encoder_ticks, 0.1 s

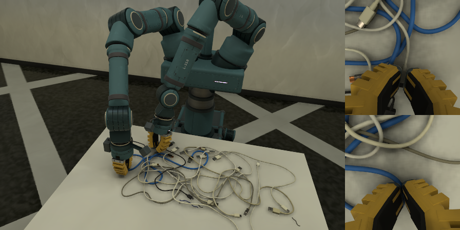R joints 8 73 8 62 -37 49 -69, 681 -174 12, 0 0 -100, 100 -2 0, 0. L joints -30 71 -10 93 -39 14 36, 559 -94 24, 23 -12 -97, -45 -89 0, 6. Torso joints 110. Camera 1243 102 611, -83 -18 -53, -23 97 3
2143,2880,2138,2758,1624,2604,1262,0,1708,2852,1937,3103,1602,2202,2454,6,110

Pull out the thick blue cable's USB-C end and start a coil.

2166,2847,2119,2802,1631,2580,1303,0,1712,2828,1948,3114,1605,2218,2444,7,110
